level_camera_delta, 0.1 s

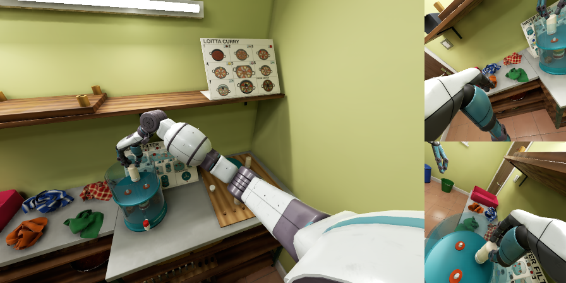R -374 459 567, -11 99 1, -99 -11 4, 20, tips 22 38 154, 33 78 155, 9 78 154. L -588 475 132, 0 100 0, 55 0 -84, 119, tips 21 13 152, 30 -130 154, 6 -130 154. Base. Head -33 31. Camera 762, 0 52 86, 100 0 0

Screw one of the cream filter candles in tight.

R502507499499503500499t500500500i500500499m500500501 L501500500 B500500500
